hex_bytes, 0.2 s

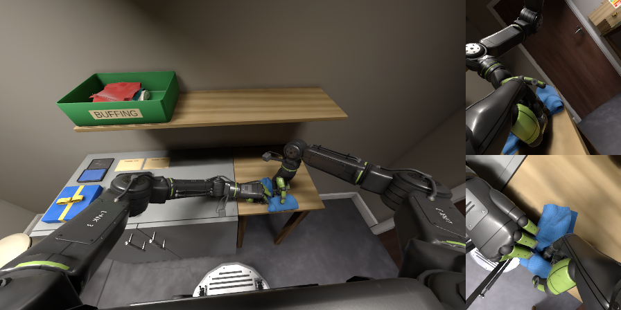R 190 596 288, -1 61 -79, -15 78 60, 19, tips 15 23 124, 15 71 125, 7 44 74, -10 41 66, -22 39 59. L 142 620 289, 66 75 -3, -75 66 5, 0, tips 21 -44 80, 17 -48 125, 6 -43 74, -10 -40 66, -22 -38 60. Base. Camera 1441, 0 75 67, 100 0 0

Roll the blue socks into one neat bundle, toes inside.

7FB8327B17E78107E8CE9800800800800800800800800800800800800800800800800800800800800800FFF800800800800800800800800800800800800800800800800800800
